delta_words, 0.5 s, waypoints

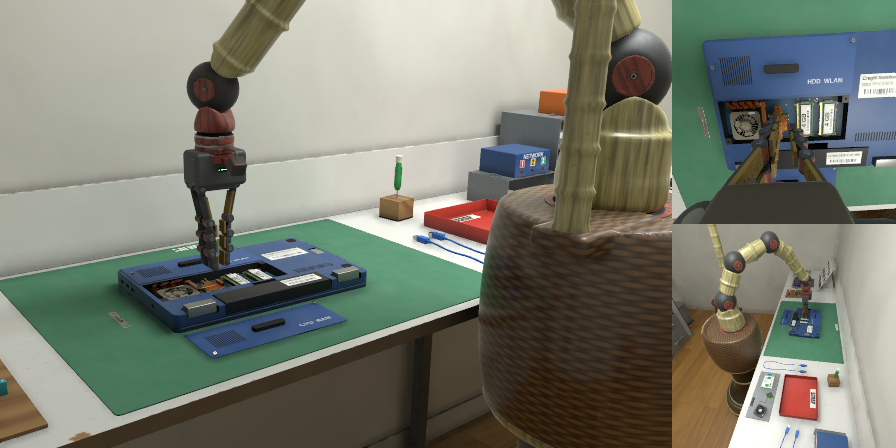R -192 373 1124, 0 100 -1, 80 0 60, 14. Base. Camera 448, 1 27 96, 100 -2 0

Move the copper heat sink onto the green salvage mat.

R right 2 down 31 tipaway 0 B500500500
